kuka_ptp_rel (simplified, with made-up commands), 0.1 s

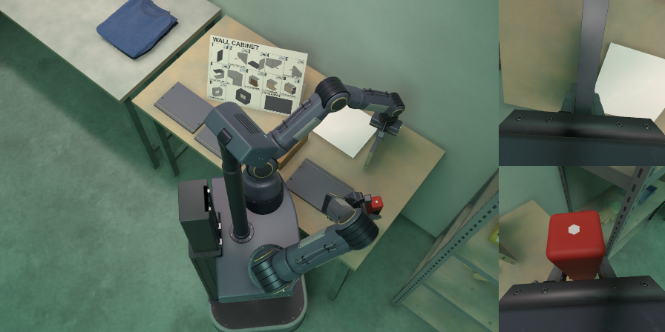R joints -25 51 17 123 56 -57 137, 461 27 183, 76 8 -64, 11 -99 0, 42. L joints 6 48 -17 73 -8 55 43, 561 358 139, -1 0 -100, -82 58 0, 16. Torso joints 572. Base. Camera 15 -620 1924, 0 45 -89, 99 -9 -4

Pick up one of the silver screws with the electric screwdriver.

R: PTP_REL {A1 -0.23, A2 -1.12, A3 0.28, A4 0.02, A5 1.25, A6 0.45, A7 -1.07}
R: GRIP(31.7)
L: PTP_REL {A1 0.01, A2 -0.01, A3 0.00, A4 0.05, A5 0.00, A6 -0.05, A7 0.00}
L: GRIP(0.1)
